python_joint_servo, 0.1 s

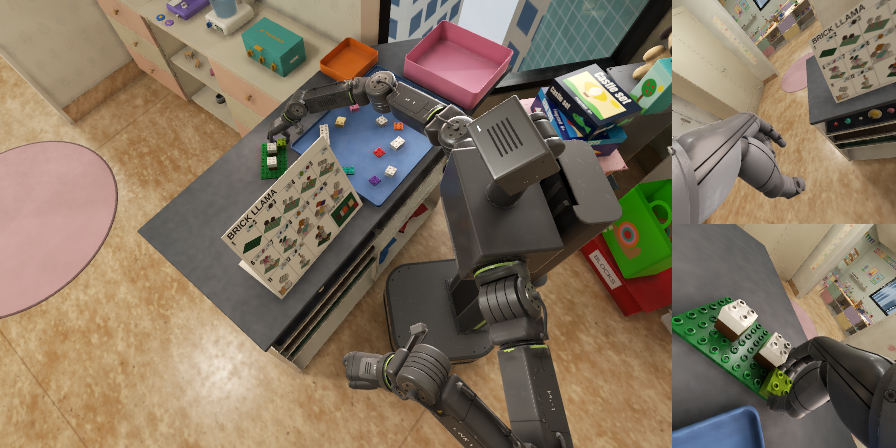R joints 65 62 -84 50 102 -34 -17, 586 -545 25, 0 -1 -100, 100 -4 0, 26, tips 12 18 104, 19 57 105, 5 57 105, -8 36 47, -18 35 43. L joints 134 90 -102 134 94 -81 31, 380 301 329, 0 0 -100, -97 26 0, 30, tips 13 -10 104, 12 -69 105, 5 -37 63, -8 -34 55, -17 -32 50. Torso joints 688. Base. Camera 397 388 1157, 1 -45 -89, -99 9 -6
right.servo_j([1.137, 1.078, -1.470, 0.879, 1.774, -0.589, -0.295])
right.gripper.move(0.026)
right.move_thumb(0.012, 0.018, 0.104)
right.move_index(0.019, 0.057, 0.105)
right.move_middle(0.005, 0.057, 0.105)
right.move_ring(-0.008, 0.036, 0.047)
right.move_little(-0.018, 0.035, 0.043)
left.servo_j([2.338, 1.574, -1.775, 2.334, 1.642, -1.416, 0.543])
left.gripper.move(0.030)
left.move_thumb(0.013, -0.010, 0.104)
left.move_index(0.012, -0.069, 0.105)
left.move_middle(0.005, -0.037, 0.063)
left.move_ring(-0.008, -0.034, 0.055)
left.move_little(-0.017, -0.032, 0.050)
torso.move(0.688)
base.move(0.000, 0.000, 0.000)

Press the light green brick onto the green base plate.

right.servo_j([1.122, 1.063, -1.463, 0.854, 1.791, -0.586, -0.320])
right.gripper.move(0.012)
right.move_thumb(0.014, 0.039, 0.098)
right.move_index(0.019, 0.046, 0.102)
right.move_middle(0.004, 0.048, 0.102)
right.move_ring(-0.008, 0.035, 0.047)
left.servo_j([2.337, 1.566, -1.776, 2.330, 1.642, -1.415, 0.545])
left.move_thumb(0.012, -0.010, 0.105)
left.move_ring(-0.008, -0.034, 0.054)
